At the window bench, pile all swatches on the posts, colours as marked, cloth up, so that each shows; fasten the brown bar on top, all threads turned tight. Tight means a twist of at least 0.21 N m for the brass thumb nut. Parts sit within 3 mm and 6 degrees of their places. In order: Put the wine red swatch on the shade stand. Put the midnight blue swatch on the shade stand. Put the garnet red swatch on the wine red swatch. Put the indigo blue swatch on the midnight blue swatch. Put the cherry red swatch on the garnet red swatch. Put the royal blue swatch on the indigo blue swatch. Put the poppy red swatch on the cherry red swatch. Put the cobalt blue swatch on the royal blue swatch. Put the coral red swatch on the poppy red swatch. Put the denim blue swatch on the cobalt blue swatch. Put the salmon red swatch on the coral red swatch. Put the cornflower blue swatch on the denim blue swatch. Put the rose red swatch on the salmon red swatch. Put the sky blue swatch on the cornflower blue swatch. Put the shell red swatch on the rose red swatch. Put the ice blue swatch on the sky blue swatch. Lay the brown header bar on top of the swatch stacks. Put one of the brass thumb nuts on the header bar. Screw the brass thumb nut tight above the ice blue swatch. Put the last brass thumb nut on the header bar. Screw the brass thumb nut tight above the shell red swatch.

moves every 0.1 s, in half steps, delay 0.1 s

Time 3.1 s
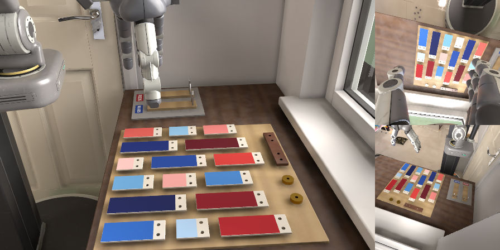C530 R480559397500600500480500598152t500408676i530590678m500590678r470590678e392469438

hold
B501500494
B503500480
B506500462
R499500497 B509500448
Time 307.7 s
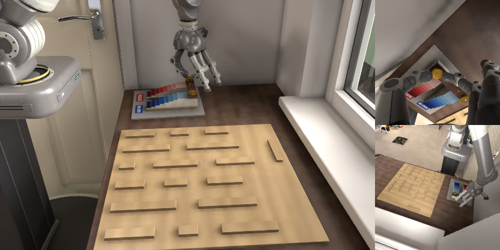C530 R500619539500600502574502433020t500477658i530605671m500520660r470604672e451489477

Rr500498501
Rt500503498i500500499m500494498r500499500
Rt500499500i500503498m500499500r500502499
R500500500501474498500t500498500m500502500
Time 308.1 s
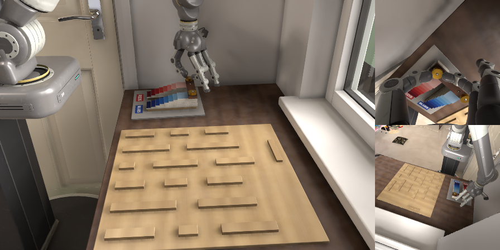C530 R500619539500600502574502433020t500477658i530599674m500520660r470603673e451489477

R500500500501430498500t500497500m500503500e514512476
R500500500501402498500
R501500498501394498500i500511494m500502500r500509494
R499500502499396497500i500515490r500514490
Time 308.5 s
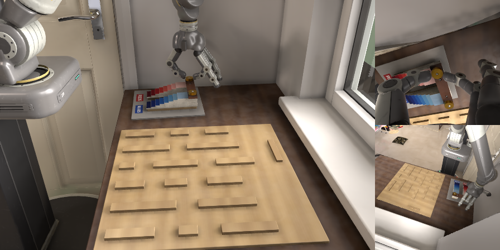C530 R500619538500600503598500482025t500474658i530602673m500522660r470605672e453491473

R499500502499398497500t500500499i500515490r500513490e518518473
R502500501501412498500i500512491r500510492
R501500498500454500500i500508493r500505496
R500500500500488500500r500505496
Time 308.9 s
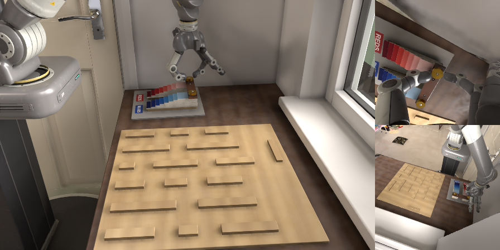C530 R500619539500600503589499546026t500474658i530620661m500523660r470618663e457494467

R499500502i500503497r500504496
hold
Rt500505501m500495500r500503497
hold
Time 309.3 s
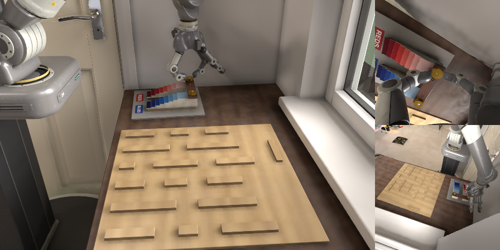C530 R500619539500600503586499550025t500474657i530624657m500523660r470621660e457495467

Rm500495500
R500500500500502500500t500500499m500498499
R500500500500518500500t500502498i500497502m500495497r500502498
R500500500499556502500t500504497i500493506m500491495r500498502
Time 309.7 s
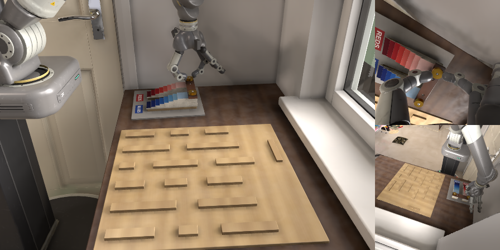C530 R500619539500600503587499550020t500477659i530624657m500520661r470621661e457495467

R499500497499588502500t500506497i500492506m500490495r500494505
R499500497501602503500i500492506m500489495r500493506e485484521
R498500499501604503500i500492506r500492506
R498500499499604502500i500492505r500494504
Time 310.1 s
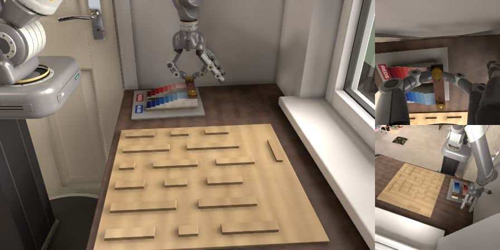C530 R500619539500600503600500494020t500477658i530616664m500520660r470615665e454492471

R498500499499596502500i500492505r500495503e484488523
R498500499499560502500i500492505r500496503
Rt500507496i500492504r500495503
R500500500500502500500i500492504
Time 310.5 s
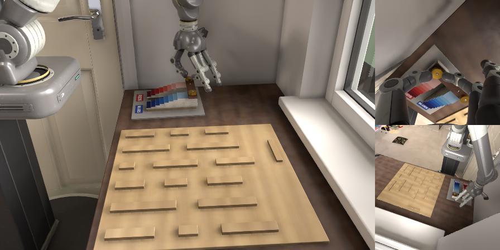C530 R500619538500600502574502433020t500477659i530605671m500520660r470608670e451489476

Ri500493504r500499500
Rt500505497i500497502m500492496r500499500
Rt500502499i500501499m500497499r500501500
R500500500500490500500t500499500i500504498m500501500
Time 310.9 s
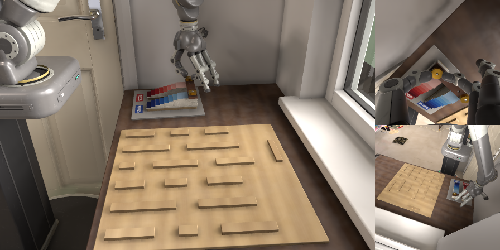C530 R500619538500600502574502433020t500477659i530598675m500520660r470604672e451489476

R500500500501452498500t500498500m500502500
R500500500501414498500t500497500m500503500
R500500500499398497500t500498500i500509495m500503500r500505496e519516471
R500500500499396497500i500514491
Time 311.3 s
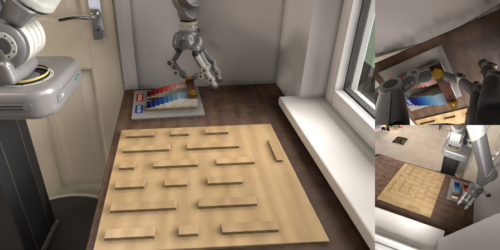C530 R500619538500600503596501472024t500475658i530602672m500522660r470606672e452490474

R500500500501396498500i500517489r500514489
R500500500501398498500i500512491r500514490
R500500500501432498500i500508493
R500500500500474500500i500503497
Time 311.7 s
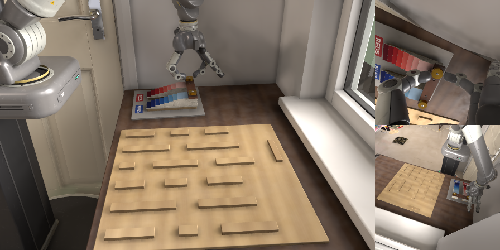C530 R500619539500600503589499546026t500474658i530620661m500523660r470615666e456494468

Rr500505496
Rr500505496
Rt500503500i500505495m500497500r500505495
Rt500505500m500495500r500504496
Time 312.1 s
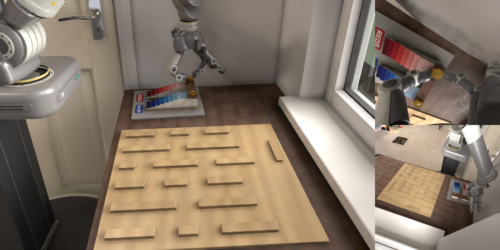C530 R500619539500600503586499551026t500474658i530620661m500523660r470621660e457495467

R500500500500502500500t500505500m500495500
Rt500504500m500495500
R500500500500504500500t500500499m500498499
R500500500500536500500t500502497i500503497m500494496r500502498e497498505
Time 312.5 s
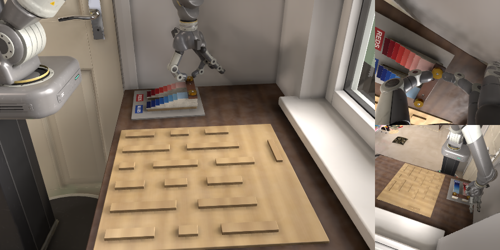C530 R500619539500600503587499550019t500478659i530619662m500520661r470620661e456494468

R500502500499576502500t500504496i500499501m500491494r500498502
R498500499499598502500t500505497i500496503m500490495r500494505
R498498499499604502500t500506497i500494504r500493505
R498498499501604503500i500494505r500493505e485486521
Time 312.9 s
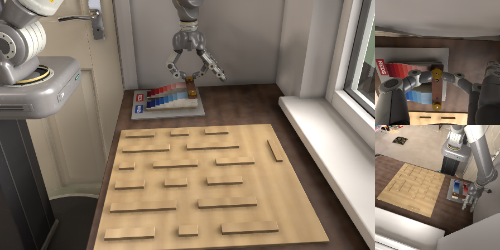C530 R500619539500600502600500494019t500477658i530615665m500519660r470616664e454492471

R498498499501604503500i500492505r500495504
R498500499499580502500i500492505r500493504
R498500499500536500500i500493504
R500498500500508500500i500493504r500495503
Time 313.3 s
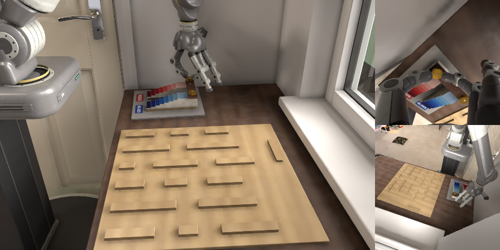C530 R500619538500600502575501434019t500477658i530606671m500519660r470607671e451489476

Ri500494503r500494503
hold
Rt500503498i500499500m500495498r500499501
R500500500500498500500t500499500i500503498m500499500r500504498
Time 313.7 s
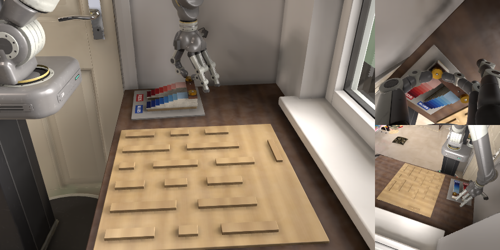C530 R500619538500600502574501433019t500477658i530599674m500519660r470601674e451489476

R500500500500474500500t500498500m500502500
R500500500501430498500t500497500i500503499m500503500
R500500500501402498500m500503500e520516470
R498500499499396497500i500509495r500509494
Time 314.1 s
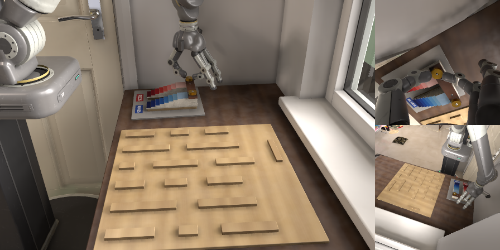C530 R500619539500600503589501454022t500476658i530603672m500521660r470604672e452490475

R500500500499396497500i500515490r500514491
R499500502501396498500t500501500i500514490r500514490e518520473
R502500501501414498500i500511491r500511491
R501500498500454500500i500508493r500507494
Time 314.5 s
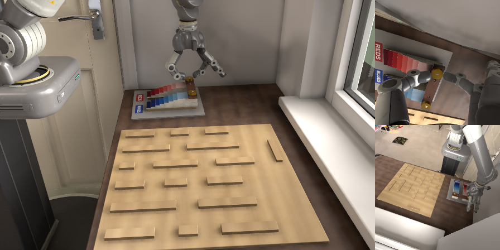C530 R500619539500600503592499540025t500474658i530617663m500523660r470618662e456494469

hold
hold
Ri500502499r500501499
Rt500505500m500495500r500501499
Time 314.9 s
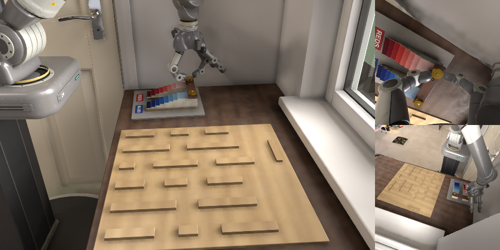C530 R500619539500600503586499551024t500475658i530624658m500523660r470624658e457495467

hold
Rm500495500
R500500500500502500500t500500499m500498499
R500502500500518500500t500502497i500497503m500494496r500496503
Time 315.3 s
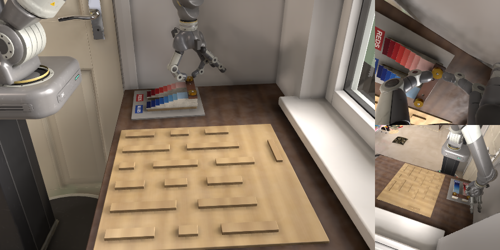C530 R500619539500600503587499550020t500477659i530625657m500520661r470624657e457495467

R500502500500556500500t500505496i500493506m500490494r500493506
R500500500499588502500t500506497i500493506r500492506e488486519
R499500497499602502500i500492506m500490495r500492506
R498500499501604503500i500492506r500492506
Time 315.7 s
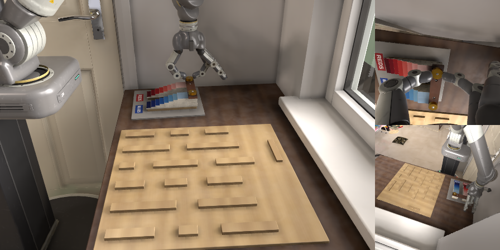C530 R500619539500600503600500504020t500477658i530618663m500520660r470617663e455493470

R498500499501604503500i500492506r500492505
R498500499499596502500i500492505r500492505e487488522
R500500500499558502500i500492505r500492505
R500500500500520500500i500494504r500492505
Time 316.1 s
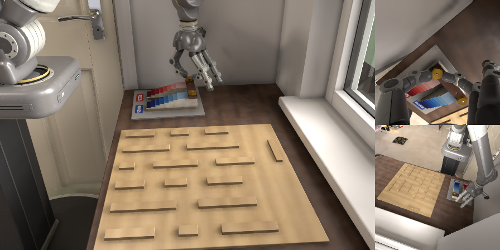C530 R500619539500600502577501436020t500477658i530608670m500520660r470607669e452490475

Ri500493504r500492505
Ri500496502r500492504
Rt500505498i500499500m500492497r500496502
Rt500502499i500503499m500497499r500502499
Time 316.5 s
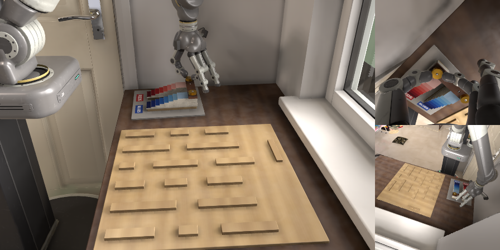C530 R500619538500600503574501433020t500477658i530601674m500520660r470598675e451489476

R500500500500490500500t500499500i500503498m500501500r500505497
R500500500500452500500t500498500m500502500r500504498
R500500500501414498500t500497500i500501499m500503500
R500500500501398498500t500498500i500506497r500505497
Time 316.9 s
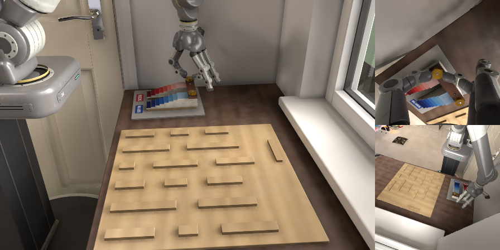C530 R500619539500600503589501454022t500476658i530600675m500521660r470602673e452490475

R500500500499396497500i500513491r500513492e519518471
R500500500499396497500i500518487r500516489
R500500500501398498500r500514490
R500500500501432498500i500511491r500510492
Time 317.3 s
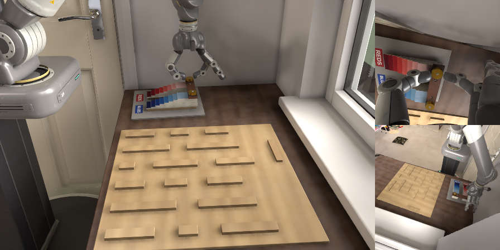C530 R500619539500600503595499532025t500474658i530615665m500523660r470615664e456493469

R500500500500476500500i500507494r500507495
hold
R500500500500500500500r500502498
Ri500501499
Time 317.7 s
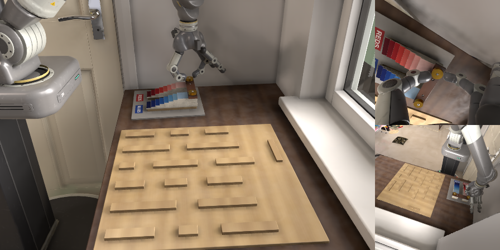C530 R500619539500600503586499550025t500474658i530624658m500523660r470624658e457495467

Rt500503500m500497500
Rt500505500m500495500
R500500500500502500500t500505500m500495500
Rt500504500m500495500
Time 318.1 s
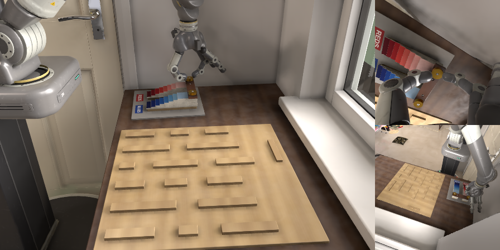C530 R500619539500600503586498550020t500477658i530624657m500520660r470624657e457495467

R500500500500504500500t500501499m500497498r500500501
R500500500499536502500t500503497i500494505m500493496r500496504
R500502500499576502500t500505496i500493506m500490494r500493506e492490516
R500500500499598502500i500492506r500493506
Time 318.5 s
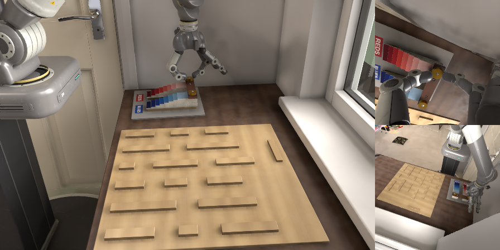C530 R500619539500600503595499532020t500477658i530621660m500520660r470623659e456494468

R498500499499604502500t500506497i500492506m500489495r500492506
R498500499499604502500i500492506r500492506
R498500499501604503500i500492505r500492506e483486521
R498500499501578503500i500492505r500492505
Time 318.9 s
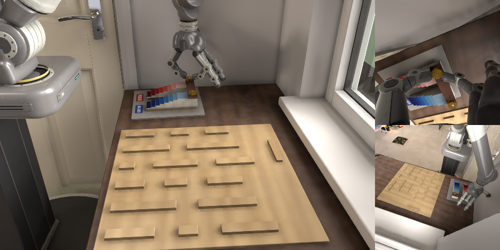C530 R500619539500600502593501464020t500477658i530613666m500520660r470614666e453490474

R500500500500536500500i500492505r500492505
Ri500492505r500493504
R500500500500500500500i500492504r500493504
hold
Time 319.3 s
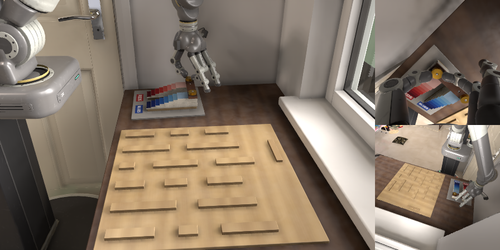C530 R500619538500600503574501433020t500477658i530602673m500520660r470604672e451489476

Rt500503498i500499500m500495498r500499500
Rt500500499i500505498m500499500r500504498
R500500500500474500500t500498500i500505498m500502500
R500500500501430498500t500497500m500503500
R500500500499402497500e518516473
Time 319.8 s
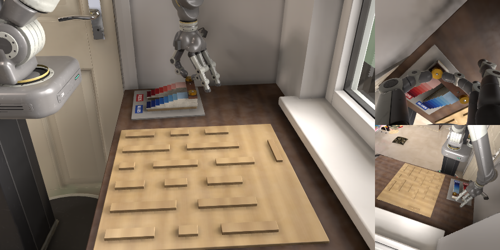C530 R500619538500600503579502439020t500476658i530603673m500520660r470604672e452490475

R500498500499396497500t500499500i500510494m500502500r500509494
R500500500501396498500i500515490r500513491
R500500500501396498500i500514490r500513491
R500500500499412497500i500511491r500511491
